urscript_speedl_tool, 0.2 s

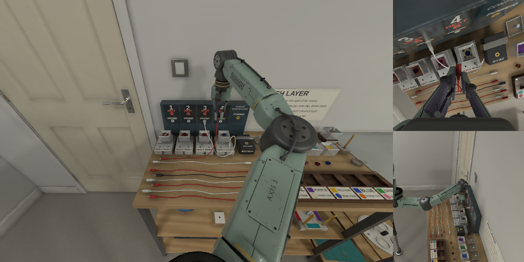R 112 334 587, 1 100 4, 94 0 -34, 10. Base. Camera 1344, 0 59 81, 100 0 0

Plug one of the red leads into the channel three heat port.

speedl(in_tool([0.061, -0.179, 0.031, 0.00, 0.00, -1.01]), a=5)
rq_move(255)
set_base([0.000, 0.000, 0.00])
